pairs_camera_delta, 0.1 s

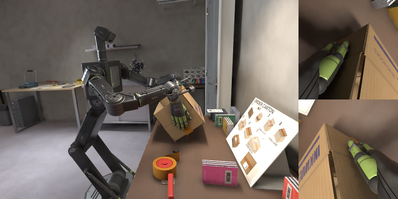R 198 70 1081, 28 13 95, 16 97 -18, 29, tips 56 104 74, 27 143 97, 4 154 102, -18 145 98, -40 122 87. L 237 18 1263, -7 58 -81, -31 -79 -53, 30, tips 55 -104 74, 27 -144 96, 4 -155 100, -18 -145 97, -40 -123 85. Base. Camera 528, -7 -97 -23

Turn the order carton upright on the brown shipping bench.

R: position x=+11 y=+13 z=+10 rotation rx=+3.5 ry=-2.4 rz=+8.0 grip=-15 thumb thumb_x=+1 thumb_y=+0 thumb_z=+0 index index_x=+1 index_y=-2 index_z=+3 middle middle_x=+0 middle_y=-7 middle_z=+6 ring ring_x=+1 ring_y=-5 ring_z=+5 little little_x=+0 little_y=+2 little_z=-4 | L: position x=+7 y=+16 z=-5 rotation rx=-0.3 ry=-1.6 rz=+9.0 grip=-16 index index_x=-1 index_y=+3 index_z=+4 middle middle_x=+0 middle_y=+9 middle_z=+10 ring ring_x=+1 ring_y=+5 ring_z=+5 little little_x=+1 little_y=+0 little_z=+0 | base forward=+0 left=+0 turn_left=+0.0
